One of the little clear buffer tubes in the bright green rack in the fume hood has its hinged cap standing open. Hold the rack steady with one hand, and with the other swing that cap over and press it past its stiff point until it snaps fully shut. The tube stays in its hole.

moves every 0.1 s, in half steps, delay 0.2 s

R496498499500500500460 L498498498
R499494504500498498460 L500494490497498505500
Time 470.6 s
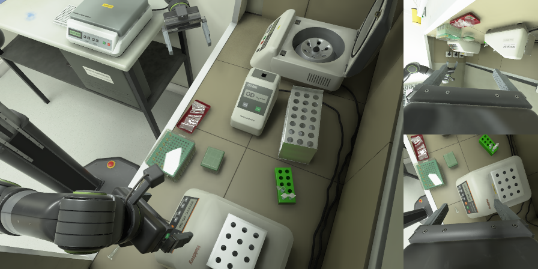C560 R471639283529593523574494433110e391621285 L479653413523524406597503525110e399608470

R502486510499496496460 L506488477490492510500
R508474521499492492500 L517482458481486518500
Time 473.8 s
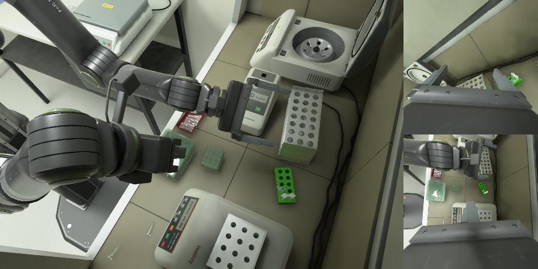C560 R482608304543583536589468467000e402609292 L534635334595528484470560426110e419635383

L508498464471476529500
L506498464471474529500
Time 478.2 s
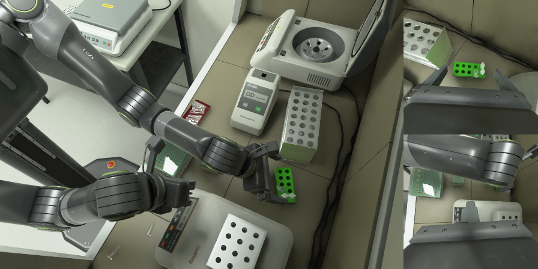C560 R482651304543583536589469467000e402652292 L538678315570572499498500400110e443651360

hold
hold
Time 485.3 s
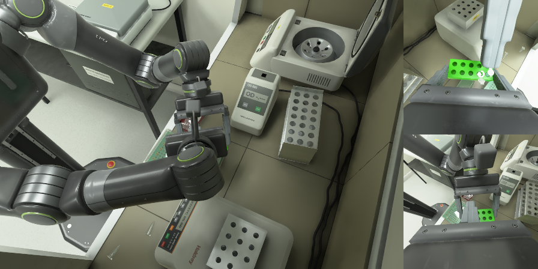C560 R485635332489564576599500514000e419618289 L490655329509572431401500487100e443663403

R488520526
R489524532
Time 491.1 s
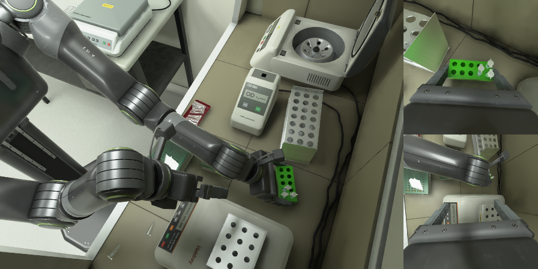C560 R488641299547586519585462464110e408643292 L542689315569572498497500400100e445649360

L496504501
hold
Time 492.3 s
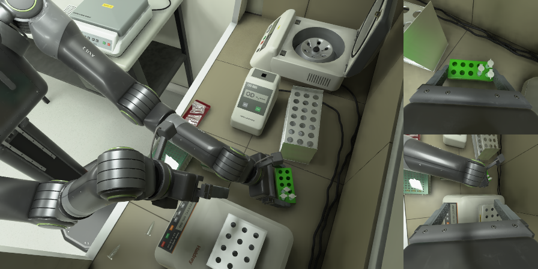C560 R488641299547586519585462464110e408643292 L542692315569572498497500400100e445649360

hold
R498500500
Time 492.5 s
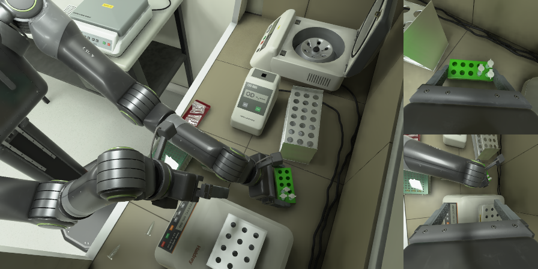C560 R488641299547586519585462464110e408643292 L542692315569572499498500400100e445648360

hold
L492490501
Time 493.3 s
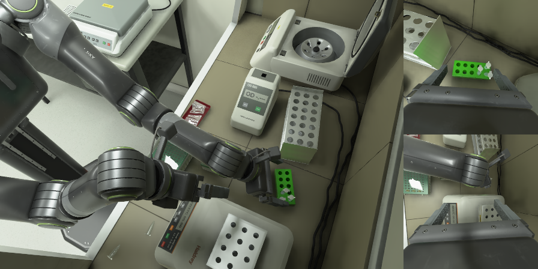C560 R488641299547586519585462464110e408643292 L540683315569572499498500400110e443651361

L508436501
L506454501
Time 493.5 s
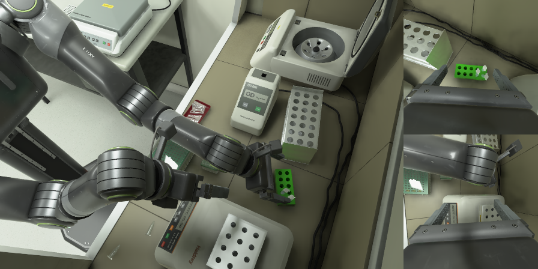C560 R488641299547586519585462464110e408643292 L540675315569572499498500400110e444649360

hold
L498494500
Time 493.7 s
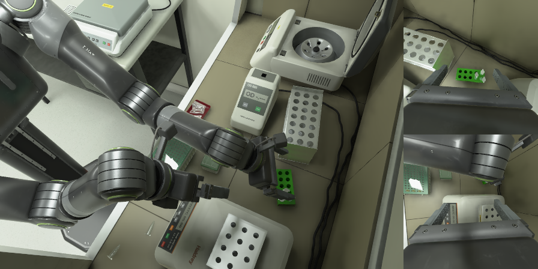C560 R489642299547586519585462464110e408643292 L541668315569572499498500400110e447647360

hold
hold
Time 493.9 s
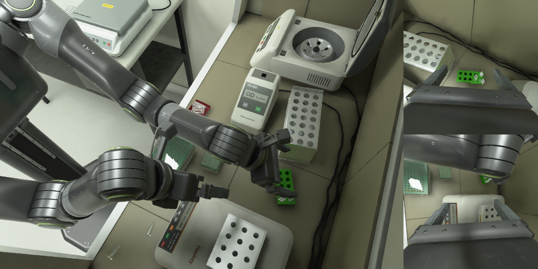C560 R489641299547586519585462464110e408643292 L542666315569572499498500400110e447645360

hold
hold
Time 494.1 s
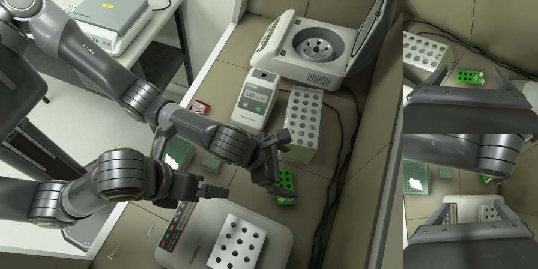C560 R489641299547586519585462464110e408643292 L542666315569572499498500400110e447645360

hold
hold
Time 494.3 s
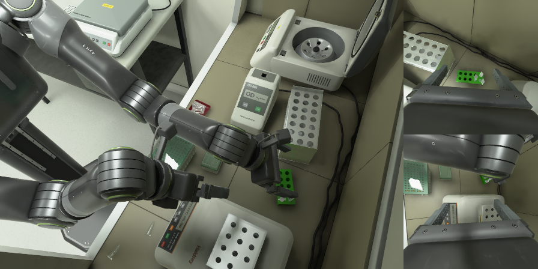C560 R489641299547586519585462464110e408643292 L542666315569572499498500400110e447645360

L496498501
hold
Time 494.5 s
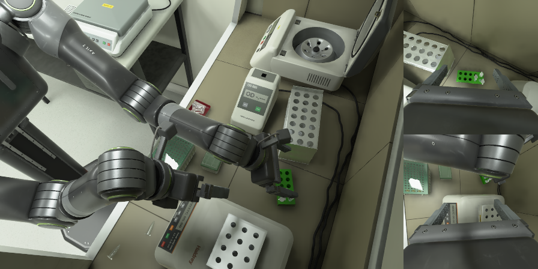C560 R489641299547586519585462464110e408643292 L542666315569572499498500400110e447645360

hold
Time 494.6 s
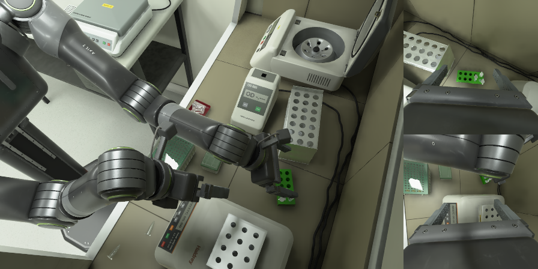C560 R489641299547586519585462464110e408643292 L542666315569572499498500400110e447645360

L496496501
hold
hold
hold
hold
hold
hold
hold
hold
hold
hold
L496498501
done
